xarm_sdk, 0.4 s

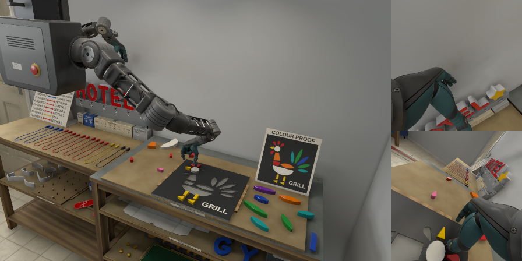R 347 -523 69, 1 0 -100, 14 99 0, 32, tips 15 14 124, 15 79 126, 7 43 74, -10 40 66. L 540 61 481, 0 0 -100, -100 0 0, 96, tips 15 12 123, 21 -106 124, 4 -106 125, -13 -107 122. Base. Camera -759 -1003 737, 85 35 -38, 41 -91 7
right.set_servo_cartesian([347.3, -522.8, 69.2, -179.9, 0.5, 172.1])
right.set_gripper_position(282)
right.move_thumb(15.1, 14.3, 124.4)
right.move_index(15.3, 79.1, 125.6)
right.move_middle(6.7, 43.2, 73.7)
right.move_ring(-9.8, 40.5, 65.9)
left.set_servo_cartesian([540.4, 61.1, 481.1, 179.9, -0.1, -90.0])
left.set_gripper_position(850)
left.move_thumb(15.1, 12.0, 123.1)
left.move_index(21.1, -105.7, 124.2)
left.move_middle(4.0, -106.2, 125.3)
left.move_ring(-12.5, -106.9, 121.6)
base.move(0.0, 0.0, 0.0)

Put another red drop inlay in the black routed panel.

right.set_servo_cartesian([362.1, -484.9, 67.5, -180.3, 0.2, 127.1])
right.set_gripper_position(285)
right.move_thumb(14.8, 13.9, 124.4)
right.move_index(15.3, 79.9, 125.6)
right.move_middle(6.7, 43.2, 73.8)
right.move_ring(-9.8, 40.9, 65.4)
left.set_servo_cartesian([540.7, 61.1, 481.4, 180.0, 0.0, -90.0])
base.move(0.1, 0.0, 0.0)
